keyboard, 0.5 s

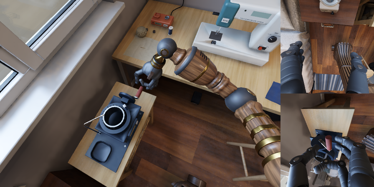R -38 616 342, -45 88 -17, 85 36 -39, 43, tips 0 -31 145, 23 29 147, 0 29 147, -23 -22 98. L -274 492 -510, 0 100 0, 42 0 91, 126, tips 0 76 145, 23 -74 147, 0 -74 147, -23 -74 147. Camera 1490, -8 90 43, 100 9 0

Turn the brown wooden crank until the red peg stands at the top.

R> a23 f50 s10 x1
